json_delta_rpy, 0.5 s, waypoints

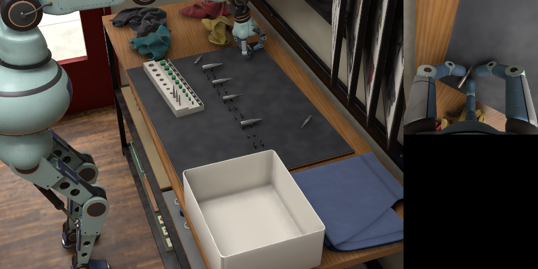R 743 45 17, 24 2 -97, -96 12 -23, 22, tips 0 -19 132, 16 10 133, -16 9 133. Base. Camera -51 -1704 1151, 25 74 -62, 94 -34 -3

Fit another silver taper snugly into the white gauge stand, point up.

{"arm": {"position": {"x": -0.1, "y": 0.0, "z": -4.3}, "rotation": {"roll": 0.1, "pitch": 0.0, "yaw": 0.1}, "grip": 0.16, "thumb": {"thumb_x": 0.0, "thumb_y": 0.6, "thumb_z": 0.0}, "index": {"index_x": 0.0, "index_y": 0.0, "index_z": -0.1}, "middle": {"middle_x": -0.5, "middle_y": -0.2, "middle_z": -0.1}}}
